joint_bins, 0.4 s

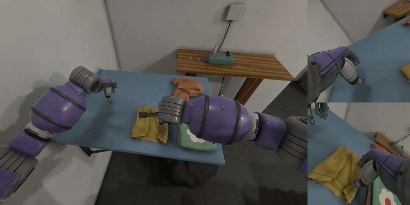R joints 83 23 -87 104 27 -79 83, 484 25 61, -3 6 -100, 100 6 -3, 52, tips 15 13 125, 21 80 126, 4 80 125, -12 81 122. L joints 49 36 -22 98 22 -74 39, 577 273 83, 6 -5 -100, -97 -24 -5, 52, tips 15 -13 124, 21 -80 125, 4 -81 125, -13 -81 122. Torso joints 459. Base. Head 8 48. Camera 152 11 544, 66 9 -74, 14 -99 0

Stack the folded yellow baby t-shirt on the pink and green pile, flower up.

131 133 136 118 144 148 112 138 128 128 128 128 128 128 128 128 128 128 128 128 134 121 123 127 143 126 116 139 128 128 128 128 128 128 128 128 128 128 128 128 128 128 128 128 128 128
